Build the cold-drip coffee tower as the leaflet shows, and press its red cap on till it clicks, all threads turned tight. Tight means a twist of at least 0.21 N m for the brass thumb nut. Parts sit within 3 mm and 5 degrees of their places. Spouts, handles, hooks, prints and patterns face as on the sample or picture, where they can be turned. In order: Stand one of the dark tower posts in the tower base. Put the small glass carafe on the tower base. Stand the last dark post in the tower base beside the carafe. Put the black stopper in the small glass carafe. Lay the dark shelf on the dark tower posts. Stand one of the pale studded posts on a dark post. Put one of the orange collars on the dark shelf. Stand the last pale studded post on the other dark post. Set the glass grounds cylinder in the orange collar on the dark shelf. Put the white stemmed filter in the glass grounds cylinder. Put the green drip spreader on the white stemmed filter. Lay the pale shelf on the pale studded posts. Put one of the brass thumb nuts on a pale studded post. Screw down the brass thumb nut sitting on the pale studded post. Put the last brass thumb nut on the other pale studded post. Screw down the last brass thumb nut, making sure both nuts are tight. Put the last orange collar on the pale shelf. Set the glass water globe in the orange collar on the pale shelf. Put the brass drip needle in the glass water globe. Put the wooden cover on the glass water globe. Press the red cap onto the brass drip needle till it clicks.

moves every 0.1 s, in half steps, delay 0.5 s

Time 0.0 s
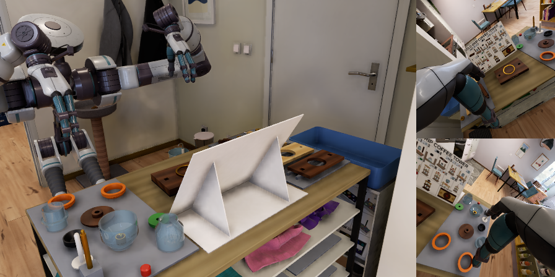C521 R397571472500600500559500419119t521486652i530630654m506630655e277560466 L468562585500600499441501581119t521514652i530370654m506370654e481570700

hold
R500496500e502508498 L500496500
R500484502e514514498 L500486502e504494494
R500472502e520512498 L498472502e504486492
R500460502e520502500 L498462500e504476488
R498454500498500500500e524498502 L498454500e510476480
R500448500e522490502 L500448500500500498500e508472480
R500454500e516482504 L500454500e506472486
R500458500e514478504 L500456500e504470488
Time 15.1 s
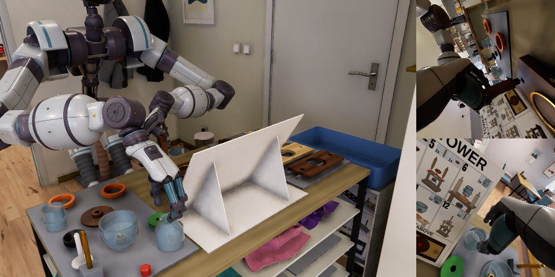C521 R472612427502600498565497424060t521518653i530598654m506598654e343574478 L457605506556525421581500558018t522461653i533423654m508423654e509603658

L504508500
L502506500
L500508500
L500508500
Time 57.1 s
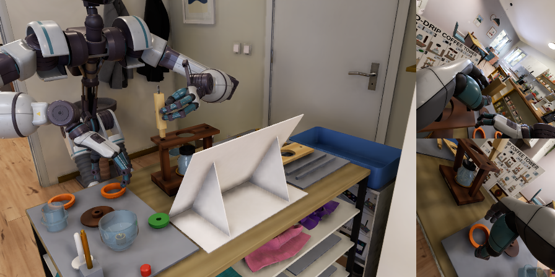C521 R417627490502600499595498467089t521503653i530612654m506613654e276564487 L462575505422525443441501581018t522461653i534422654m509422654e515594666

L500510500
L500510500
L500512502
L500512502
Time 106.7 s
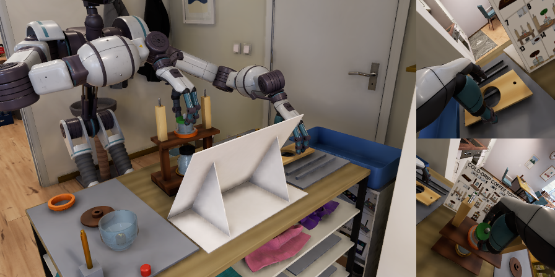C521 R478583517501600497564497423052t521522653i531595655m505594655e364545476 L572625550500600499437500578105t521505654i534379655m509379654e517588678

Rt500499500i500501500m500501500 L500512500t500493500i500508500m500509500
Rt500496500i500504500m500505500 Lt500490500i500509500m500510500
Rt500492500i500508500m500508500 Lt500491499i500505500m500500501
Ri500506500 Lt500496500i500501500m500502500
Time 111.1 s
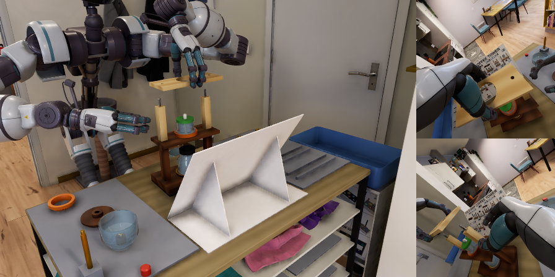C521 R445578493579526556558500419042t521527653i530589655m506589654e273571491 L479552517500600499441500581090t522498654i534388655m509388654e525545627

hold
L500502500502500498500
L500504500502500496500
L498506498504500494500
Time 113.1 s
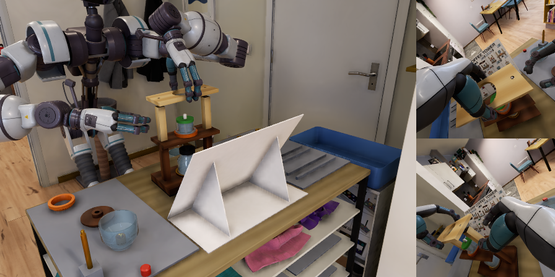C521 R445578493579526556558500419042t521527653i530589655m506589654e273571491 L477563516501600500441500581090t522498654i534388655m509388654e524549626

L500508500
L500508502
L500508502
hold
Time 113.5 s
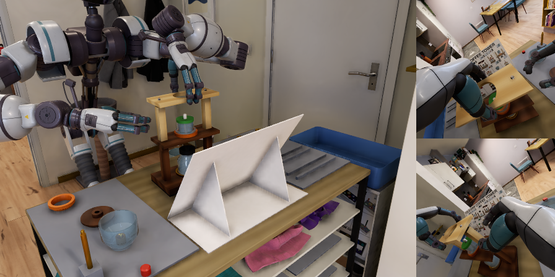C521 R445578493579526556558500419042t521527653i530589655m506589654e273571491 L477565516499600499442500581090t522498654i534388655m509388654e525551628

L500502500
hold
hold
Lt501482501i500509501m499509500
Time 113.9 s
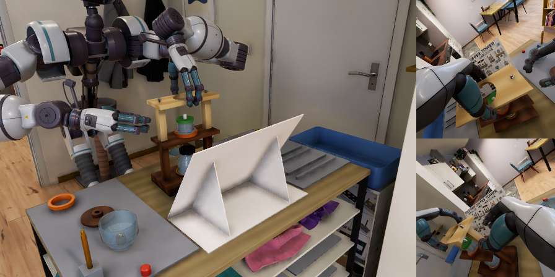C521 R445578493579526556558500419042t521527653i530589655m506589654e273571491 L477566516499600499442500581090t522498654i534388655m509388654e525552629

L500500500t500497500i500501500m500502500
Lt500501500i500499500m500499500
hold
Lt500500501i500499500m500499500
L500496500t500500501i500499500m500499500
L500480500t500503500i500496500m500496500e502482498
L498462504t500504499i500501500m500502500
L488448528500502500500i500506500m500506500
L476450556500506500500i500510500m500511500
L466466582500510500500i500511500m500511500
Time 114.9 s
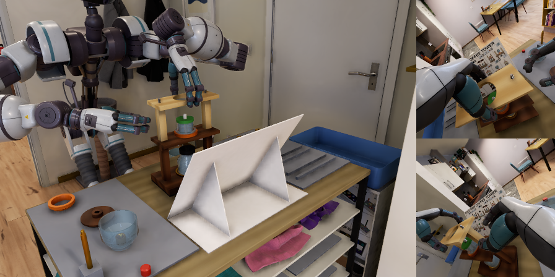C521 R445578493579526556558500419042t521527653i530589655m506589654e273571491 L477566516499600499442500581095t522501654i534386655m509386654e525552629

L462484596500514500500i500511500m500511500
L470504604500518500500i500511500m500511500e514502582
L484518604502520500500i500511500m500511500e514506602
L506536600502520500500i500511500m500511500e510518624
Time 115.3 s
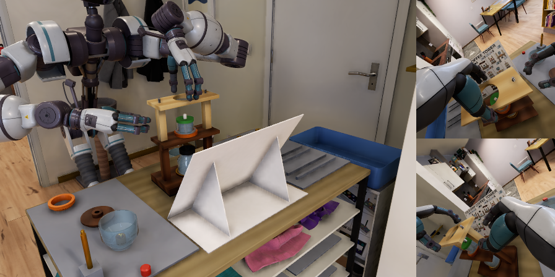C521 R445578493579526556558500419042t521527653i530589655m506589654e273571491 L476558520499600499442500582096t522505653i534389655m509389654e526547630

L526550592502520502500t500491501i500502500m500501500e504526644
L546560582502522502500t500478501i499505499m500505498e494524660
L558562572502522502500t500498500i500503500m500502500
L562566568502520500500t500502499
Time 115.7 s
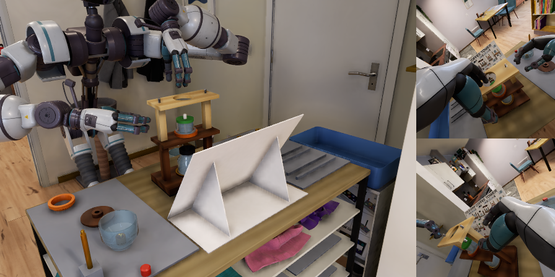C521 R445578493579526556558500419042t521527653i530589655m506589654e273571491 L469556540500600498452502587082t522505653i534403655m509403654e529547647

L562570564500520500500t500503499m500501501
L564568558500520500500t500494499
L568566554500520500500t500490500
L570568552500520500500t500489500
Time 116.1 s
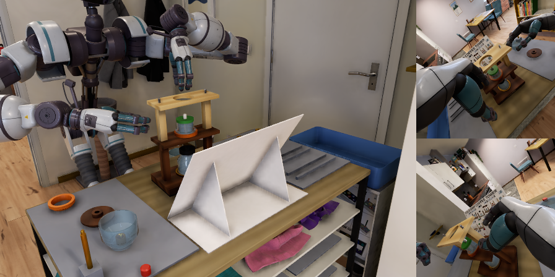C521 R445578493579526556558500419042t521527653i530589655m506589654e273571491 L474565556500600498463501593066t522496654i533409654m509409654e529551670

L572570550500518502500t500489500
L572570548500518500500t500489500
L572570548500520500500t500489500
L572570548500520500500t500494500
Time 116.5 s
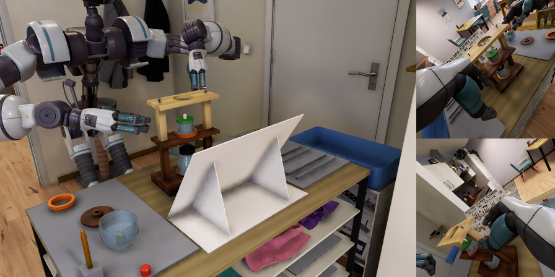C521 R445578493579526556558500419042t521527653i530589655m506589654e273571491 L487579569500600499478501598061t522494653i534412655m509412654e522551701

L572570546500520500500t500495500
L570572546500520500500t500493499i500504499m500503499
L570574546500518500500t501483497i499508498m499508498
L566574544500516498500t499500500i500499500m500499500
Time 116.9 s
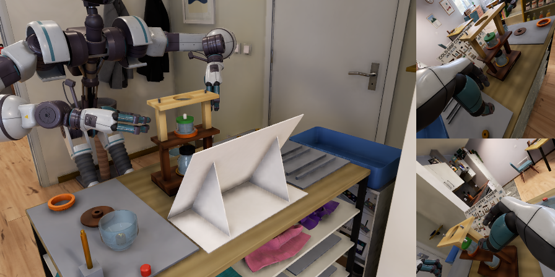C521 R445578493579526556558500419042t521527653i530589655m506589654e273571491 L502594580500600499492501600048t522481653i534412655m509412654e513545720

L560570540500512498500
L542562528
L524546516
L508526506
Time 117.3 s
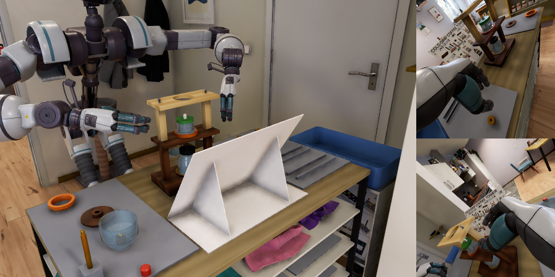C521 R445578493579526556558500419042t521527653i530589655m506589654e273571491 L519611591500600499509501600035t522470653i534415654m509414654e508541729

L500508500502502500500
hold
hold
R514504510t500503500i500498500m500498500 L500518500
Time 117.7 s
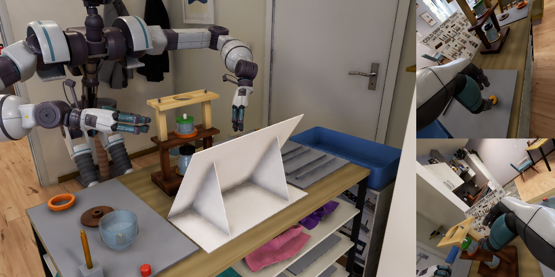C521 R445578493579526556558500419042t521527653i530589655m506589654e273571491 L530625598500600499515501599038t521471653i534413654m509412654e507542730

R530510522m500499500 L500536500
R546516532t501509498i500495499m500498499 L500544500
R552516534t500501500i500499500m499500500 L502536498498500498500t501499500i500501500m500501500
R544516532m500499500 L500522500t501496500i500504500m500504500
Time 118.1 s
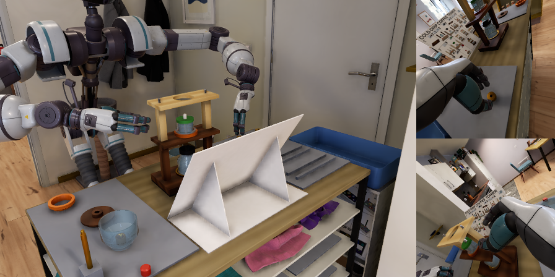C521 R445578493579526556558500419042t521527653i530589655m506589654e273571491 L530627598500600500516500599039t521472653i534413654m509412654e508543729

R530510522t500498501i500500501 L498510500
R516504514t500503500i500496500m500496500 Lt500496500i500504500m500504500
R508502506t500505500i500494500m500496500 Lt500497500i500504500m500504500
Rt500505500i500494500m500496500 Lt500497500i500504500m500504500
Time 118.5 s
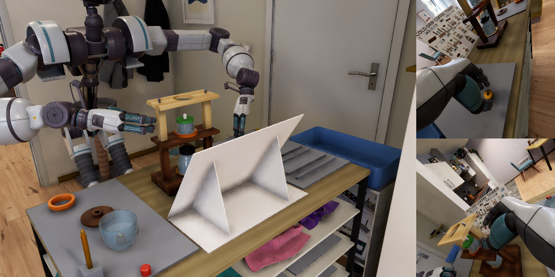C521 R452580498578526556558500419033t522533653i530585654m506587654e282583491 L530633599500600500516500599039t521472653i534413654m509412654e509545728

Rt500504500i500495500m500496500 Lt500497500i500504500m500504500
Rt500504500m500496500 Lt500497500i500505500m500504500
Rt500504500i500500499m500496500 Lt500501500i500499500m500504500
Rt500499500m500496501 Li500499500m500504500
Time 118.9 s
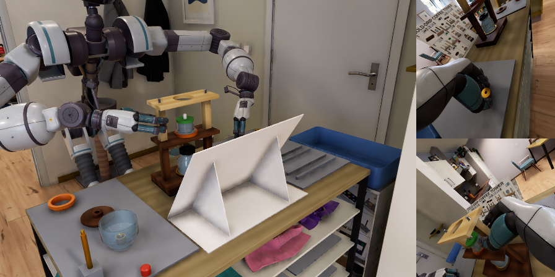C521 R458582502579526556558500419032t522533653i530584655m506585654e287589492 L530636598501600499516501599030t522467653i534417654m509417654e509546728

Rt500503499i500496499m500499500 Lt500499500i500501500m500499500
Rt501510497i500491498m500498498 Lt500492498i499505499m500501499
Rt501518495i500488497m500496497 Lt501487497i499507498m500503498
Rt502519495i500488497m500495498 L500498500t501490498i499505499
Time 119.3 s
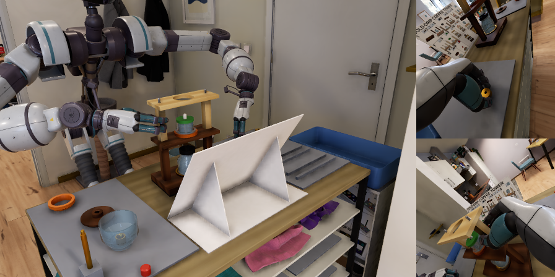C521 R458582502579526556558500419022t522537653i530579655m506580654e287589492 L530636598501600499516501599024t522466653i534421655m509422654e509545728

L500484500t501490498i499506499m500505499
L498466498t501488497i499507498m499505498
L486444490i499508498
L470432480500498500500t501487497i499508498m499506498
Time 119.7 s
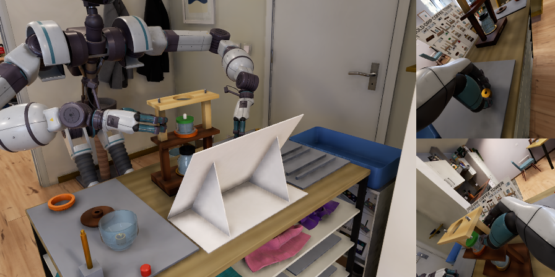C521 R458582502579526556558500419021t522538653i530578654m506579654e287589492 L530636598501600499516501599023t522466653i534421655m509422654e509545728

L452426468500494500500t501486496i499509497m500506498
L438426458500488500500t502484496i499510497m500507498
L430428452500486500500t502482495i498510497m500507497
L428430450500484500500e514508480
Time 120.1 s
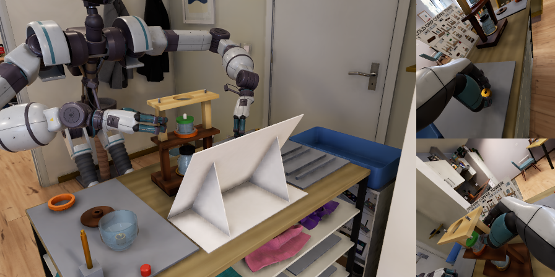C521 R458582502579526556558500419019t522539653i530578655m505579654e287589492 L530631598501600499516501599021t521464653i534422655m509423654e508544729

L428432450500484502500e520510466
L428432450500484502500e522520460
L426434450500482500500e526528452
L426436450500482500500e530530438
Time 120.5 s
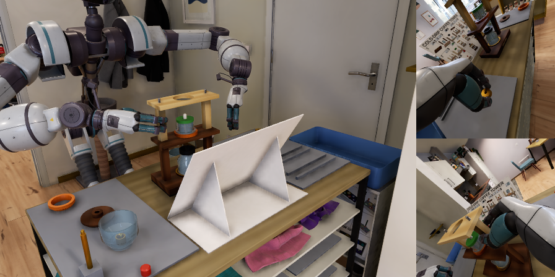C521 R458582502579526556558500419019t522539653i530578655m505579654e287589492 L521618592501600499512501599020t521464653i534422655m509424654e508542728

L426434448500484500500e536530424
L426432448500484500500e538528410
L428434446500482500500e540530394
L430434442500482500500e540526380
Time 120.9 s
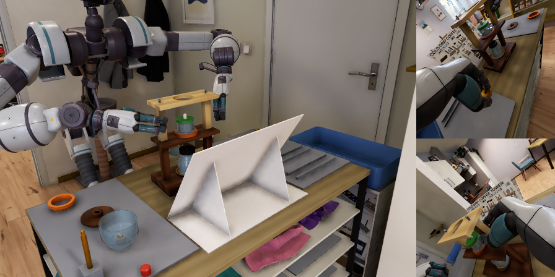C521 R458582502579526556558500419019t522539653i530578655m505579654e287589492 L504601580501600499499501600020t521464653i534422655m509424654e513547720

L432434438500484500500e536518362
L432432438500484500500e530508350
L428436442500484500500e522498346
Ri499487496 L424438446500482500500e514486344
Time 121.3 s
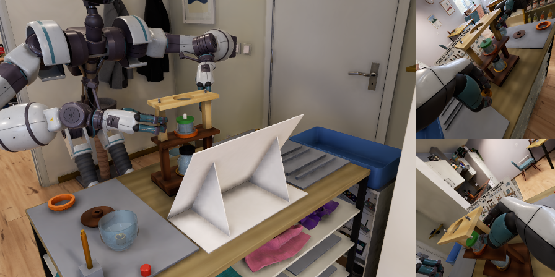C521 R458582502579526556558500419019t522539653i530578655m505579654e287589492 L488587570501600499486501599020t521464653i534422655m509424654e521553701

L426438444500482500500e504474342
L432440438502484500500e494466342
L438440430502484500500e484458346
L446442422500484500500e480434366
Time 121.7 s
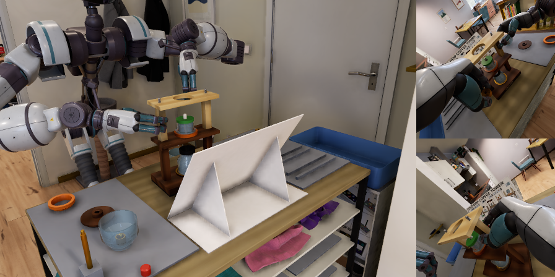C521 R458582502579526556558500419019t522539653i530578655m505579654e287589492 L474573557500600499473501596020t521464653i534422655m509424654e528555671

L458448414500484500500e478400394
L474456408500484500500e478376424
L502470400498482500500e478398444
L526488398498484500500e478450450
